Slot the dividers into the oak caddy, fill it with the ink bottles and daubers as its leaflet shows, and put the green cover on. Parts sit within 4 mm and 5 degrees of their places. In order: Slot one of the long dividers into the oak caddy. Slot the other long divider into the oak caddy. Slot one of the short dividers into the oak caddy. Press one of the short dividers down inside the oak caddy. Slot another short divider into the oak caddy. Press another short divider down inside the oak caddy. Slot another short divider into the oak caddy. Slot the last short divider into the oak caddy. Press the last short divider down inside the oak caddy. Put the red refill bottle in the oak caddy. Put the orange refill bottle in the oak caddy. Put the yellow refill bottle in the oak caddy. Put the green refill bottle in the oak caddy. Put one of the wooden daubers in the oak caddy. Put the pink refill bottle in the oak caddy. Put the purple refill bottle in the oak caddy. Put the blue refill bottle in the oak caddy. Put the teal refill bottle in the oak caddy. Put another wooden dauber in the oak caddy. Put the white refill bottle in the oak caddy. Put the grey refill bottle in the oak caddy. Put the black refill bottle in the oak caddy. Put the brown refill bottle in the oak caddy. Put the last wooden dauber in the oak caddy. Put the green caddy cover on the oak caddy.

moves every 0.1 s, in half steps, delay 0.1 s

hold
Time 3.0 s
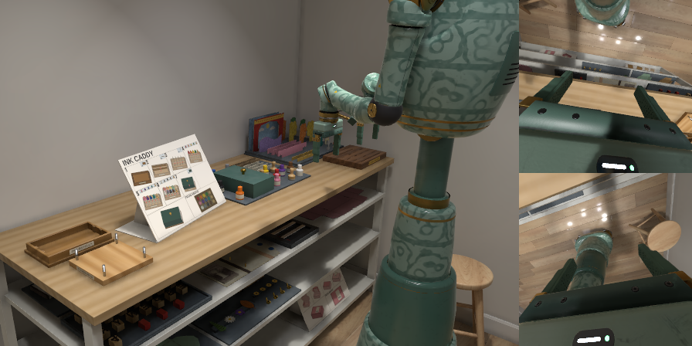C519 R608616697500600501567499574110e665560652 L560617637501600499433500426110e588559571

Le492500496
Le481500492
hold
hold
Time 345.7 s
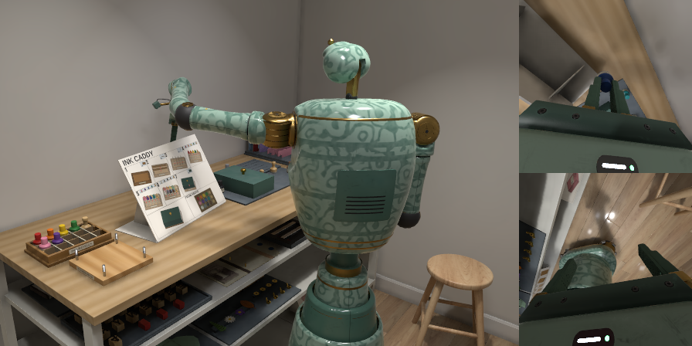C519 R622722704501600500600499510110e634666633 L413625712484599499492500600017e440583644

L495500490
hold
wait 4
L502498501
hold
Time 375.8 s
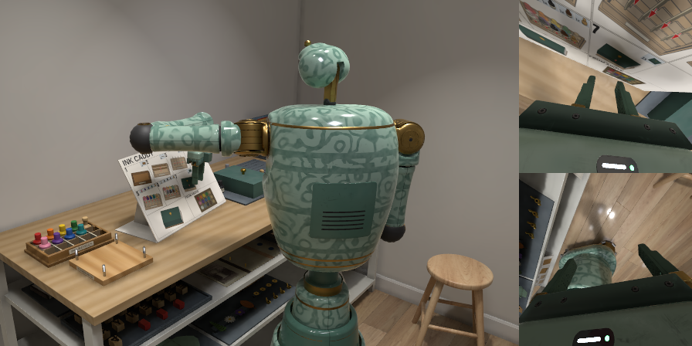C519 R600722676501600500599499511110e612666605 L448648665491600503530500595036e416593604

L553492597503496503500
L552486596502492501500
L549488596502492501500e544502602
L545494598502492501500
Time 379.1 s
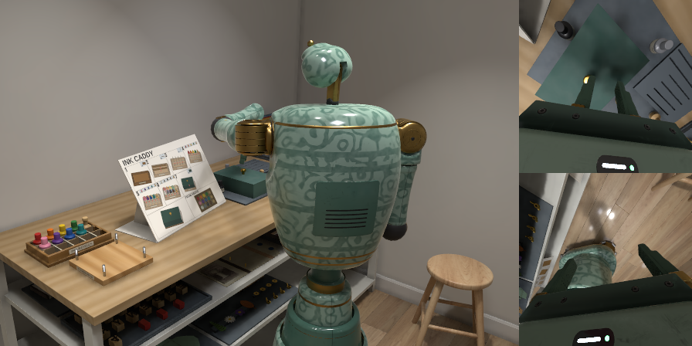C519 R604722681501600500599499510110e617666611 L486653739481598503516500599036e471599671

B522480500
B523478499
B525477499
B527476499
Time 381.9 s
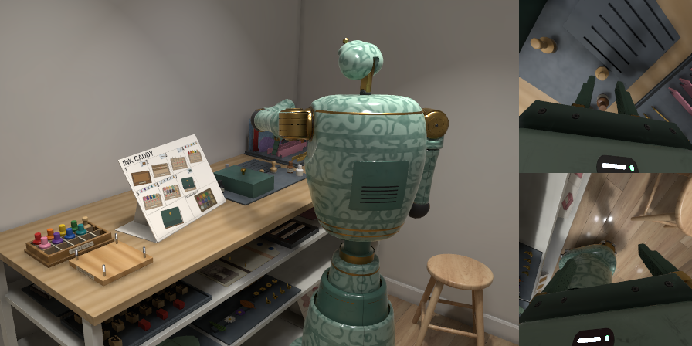C519 R638722726501600500600499509110e649666655 L520659784481598503516500599036e504603715

L500550494
L501538498
L500524500
hold
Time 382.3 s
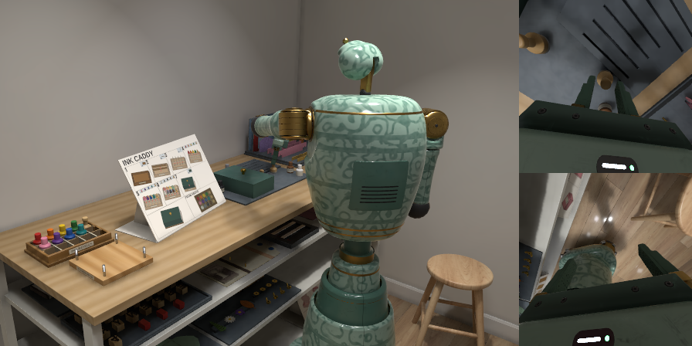C519 R638722726501600500600499509110e649666655 L520669784481598503515500599036e505608714

hold
hold
L500498500500500500464
hold
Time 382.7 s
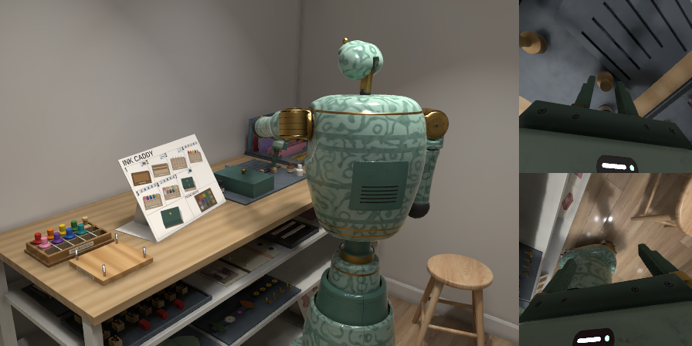C519 R638722726501600500600499509110e649666655 L519670783481598503515500599036e505608714

L501500498
hold
L500498497
L498488499
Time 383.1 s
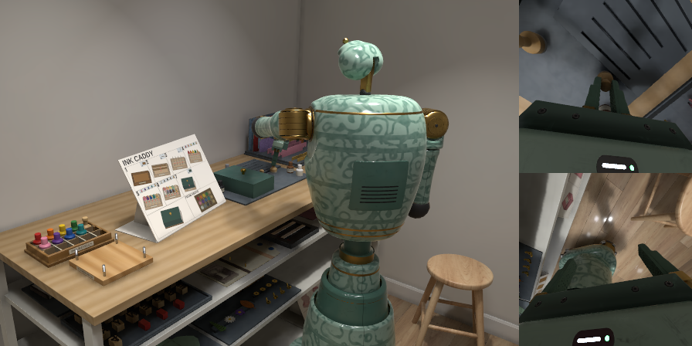C519 R638722726501600500600499509110e649666655 L520670783481598503515500599017e505608714

L498476499500498500500
L491458492500496500500
L477444483500492500500
L452442470500482500500
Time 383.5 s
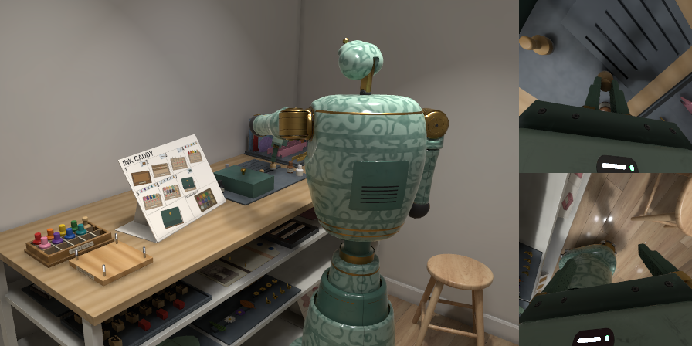C519 R638722726501600500600499509110e649666655 L517662782480598503512500599017e500604713

L430448456500474500500
L415456446498470499500
L409460441498468499500
L409466441498466499500
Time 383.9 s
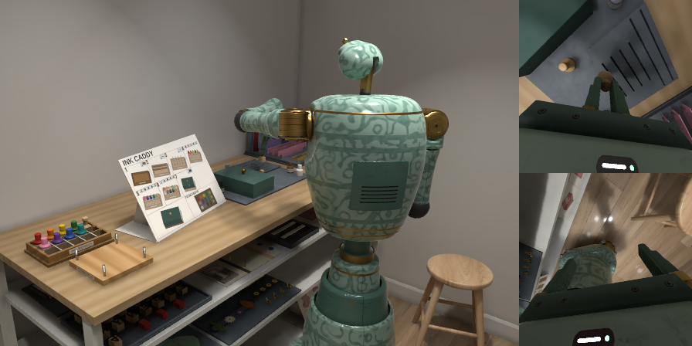C519 R638722726501600500600499509110e649666655 L500652771481598499491499600017e484599705

L409468441498466499500
L406468441497466500500
L407466442498464499500
L409466441498464499500
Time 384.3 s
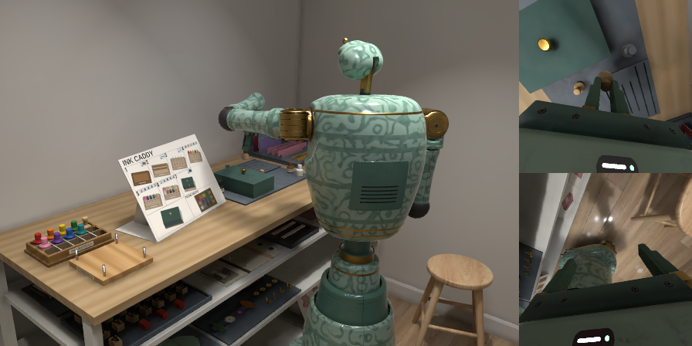C519 R638722726501600500600499509110e649666655 L481645759482598495466499594017e471594693

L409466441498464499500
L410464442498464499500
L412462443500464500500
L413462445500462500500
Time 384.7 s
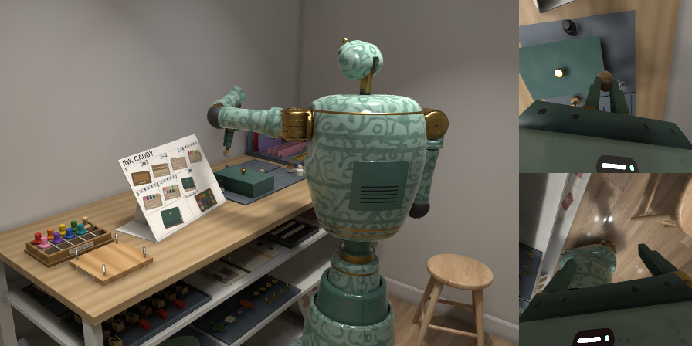C519 R638722726501600500600499509110e649666655 L461637747485598490443500582017e462590681

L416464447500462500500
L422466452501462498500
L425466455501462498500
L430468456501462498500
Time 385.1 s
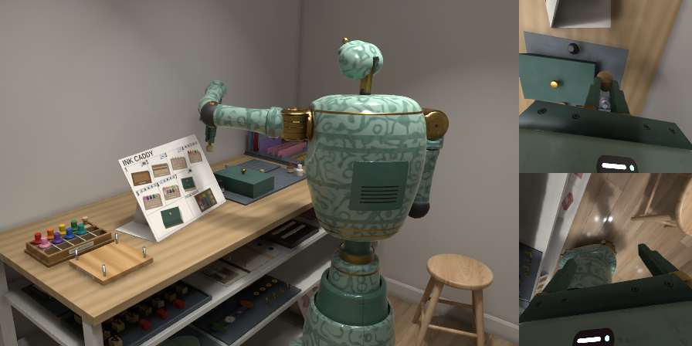C519 R638722726501600500600499509110e649666655 L444630737490599487422500562017e458586672

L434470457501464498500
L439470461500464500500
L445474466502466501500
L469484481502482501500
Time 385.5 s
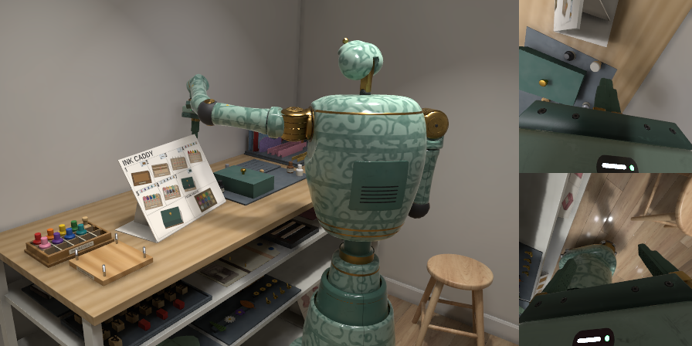C519 R638722726501600500600499509110e649666655 L431624728494599486408500539000e457584669

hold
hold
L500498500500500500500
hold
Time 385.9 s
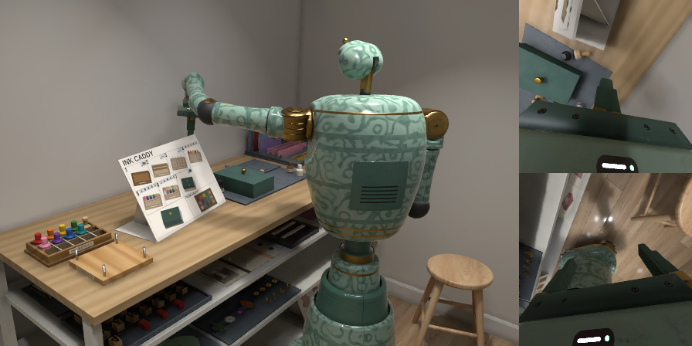C519 R638722726501600500600499509110e649666655 L430623728494599486407500537000e457584668

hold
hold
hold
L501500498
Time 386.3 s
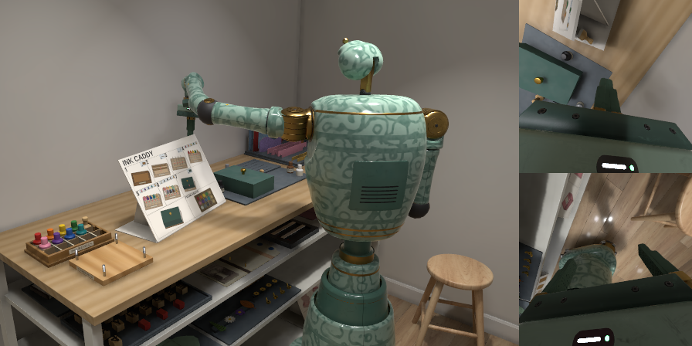C519 R638722726501600500600499509110e649666655 L429623727495599486407500537000e457584668

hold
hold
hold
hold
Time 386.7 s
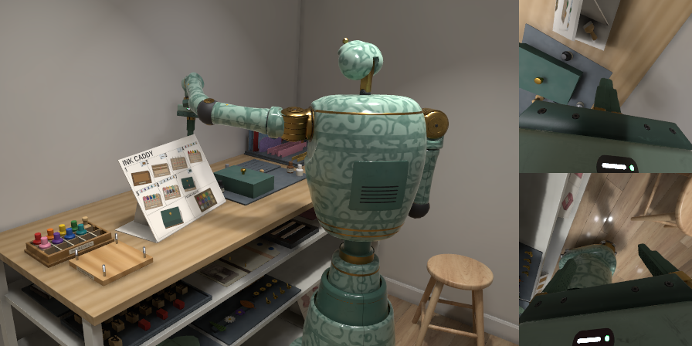C519 R638722726501600500600499509110e649666655 L430623727495599486407500537000e457584668

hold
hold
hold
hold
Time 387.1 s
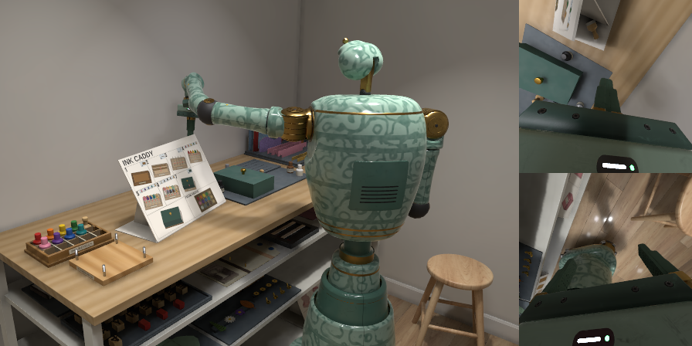C519 R638722726501600500600499509110e649666655 L430623727495599486407500537000e457584668

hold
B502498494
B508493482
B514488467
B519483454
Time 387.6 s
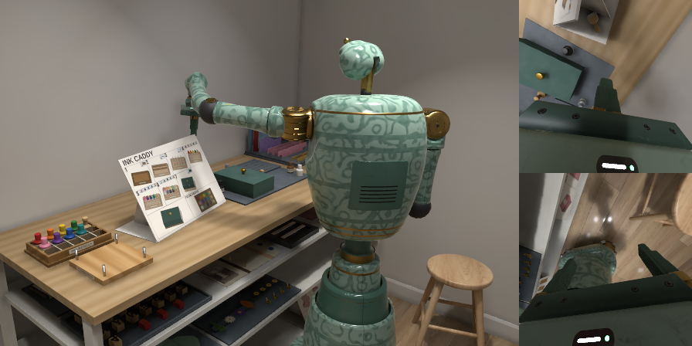C519 R643721726501600500600499506110e651666655 L434623735495599487409500540000e459584673

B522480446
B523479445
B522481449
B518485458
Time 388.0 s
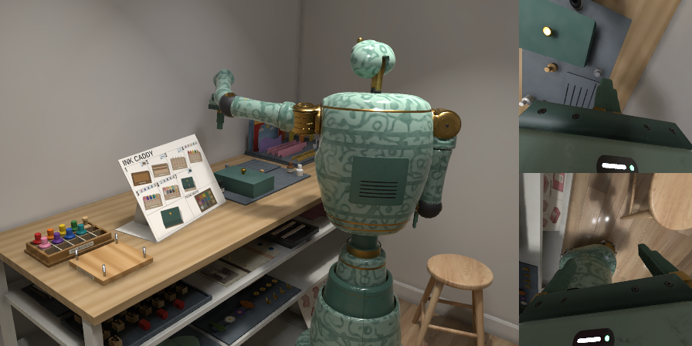C519 R665722728501600500599499490110e661666655 L461623769492599488416500554000e474584702

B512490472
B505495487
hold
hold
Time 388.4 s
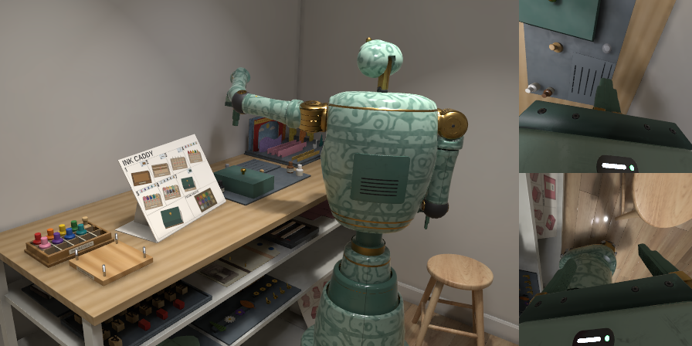C519 R675722727501600500599499483110e667666655 L474623782491599488420500560000e484584718

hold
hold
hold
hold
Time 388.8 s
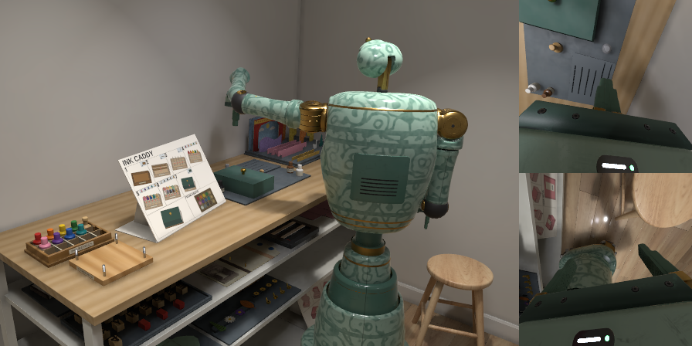C519 R675722727501600500599499483110e667666655 L474623782491599488420500560000e484584718

hold
hold
L497502492499498502529
L492508481496494503500
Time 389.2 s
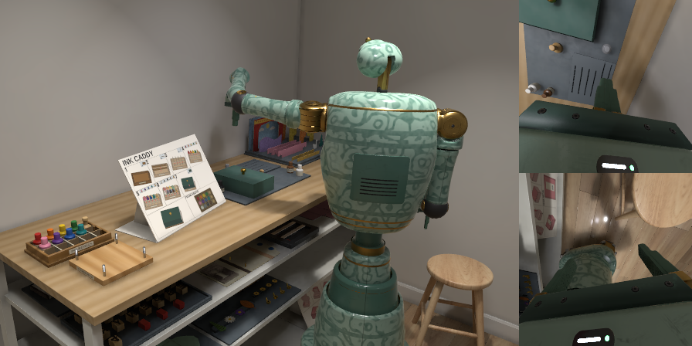C519 R674722727501600500599499483110e667666655 L473623782491599488420500560015e484584718

L483516465495488506500
L477524451491482509500
L471532435488476512500
L466536426485472513500
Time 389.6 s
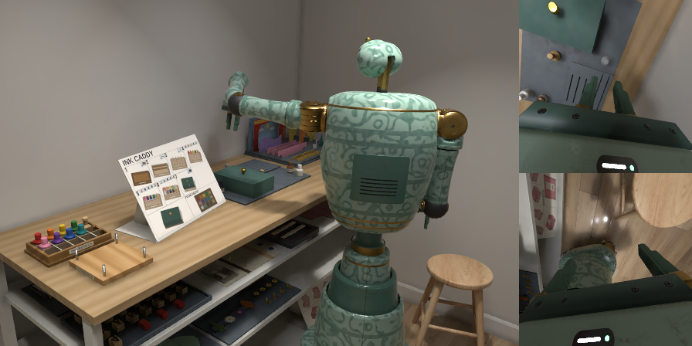C519 R674722727501600500599499483110e667666655 L468629772486597481413498549029e480585711

L464538421482472514500
L463538418482472514500
L463538418481470511500
L465538419481470508500
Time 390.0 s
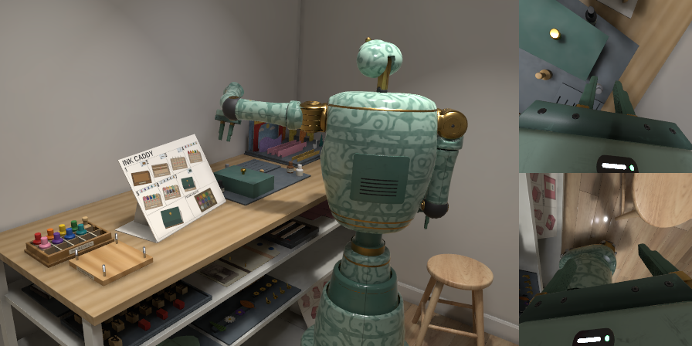C519 R674722727501600500599499483110e667666655 L461637755483592465405493530029e476587702

L467538420481472508500
L466536422481474508500
L467536420480474506500
L467538420480472506500
